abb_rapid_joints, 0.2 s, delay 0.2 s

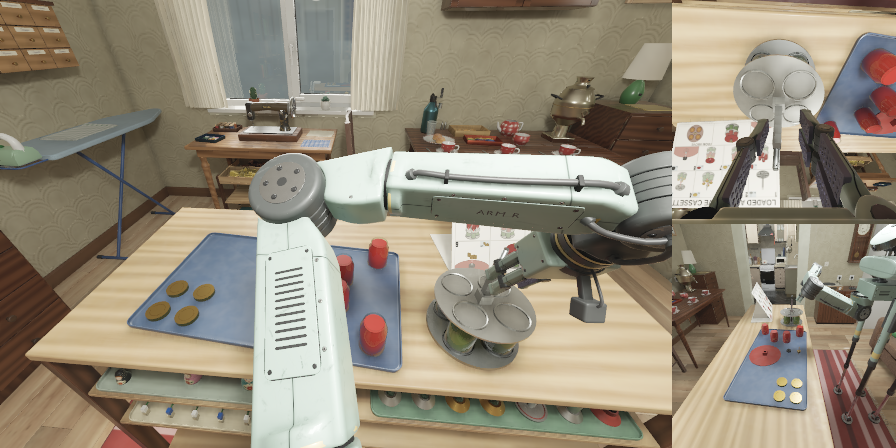R joints -20 113 68 120 -94 -103 -103, 584 -268 221, 46 1 -89, -3 100 0, 39. Torso joints 611. Base. Camera 244 6 558, 82 6 -57, 7 -100 0
MoveAbsJ [-19.8,113.5,68.0,120.0,-94.5,-103.2,-103.5], vmax, fine, tool0;
g_MoveTo 38.7;
Set_torso [611.0];
Set_base [0.0,0.0,0.0];

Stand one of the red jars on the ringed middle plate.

MoveAbsJ [-34.5,108.6,60.9,125.4,-105.0,-102.9,-94.5], vmax, fine, tool0;
g_MoveTo 68.0;
Set_base [0.2,-0.2,0.0];
